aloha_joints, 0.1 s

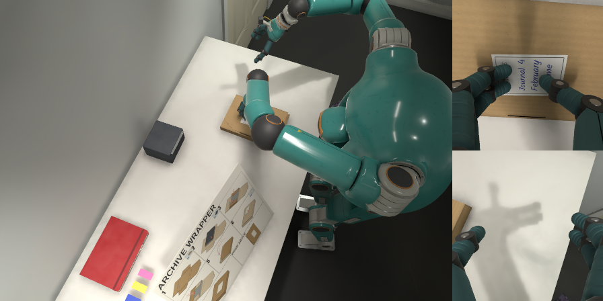R joints 3 70 11 125 62 -71 112, 433 -401 137, 55 9 -83, 17 -99 0, 105, tips 0 -62 145, 12 60 147, -12 60 147. L joints 109 7 -102 73 -77 62 -108, 405 -137 44, 1 -1 -100, -97 22 -1, 33, tips 0 22 143, 12 -27 145, -12 -28 145. Torso joints 468. Base. Camera 367 592 1239, 9 -43 -90, -99 -17 -2
[1.906, 0.130, -1.784, 1.281, -1.351, 1.086, -1.893, 0.26, 0.000, 0.022, 0.143, 0.012, -0.027, 0.145, -0.012, -0.028, 0.145, 0.059, 1.219, 0.193, 2.177, 1.082, -1.234, 1.947, 0.83, 0.000, -0.062, 0.145, 0.012, 0.060, 0.147, -0.012, 0.060, 0.147, 0.468, 0.000, 0.000, 0.000]

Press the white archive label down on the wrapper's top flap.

[1.901, 0.126, -1.787, 1.277, -1.350, 1.086, -1.895, 0.24, 0.000, 0.023, 0.144, 0.012, -0.024, 0.146, -0.012, -0.025, 0.145, 0.059, 1.220, 0.196, 2.178, 1.083, -1.234, 1.947, 0.84, 0.000, -0.062, 0.145, 0.012, 0.061, 0.147, -0.012, 0.061, 0.147, 0.468, 0.000, 0.000, 0.000]
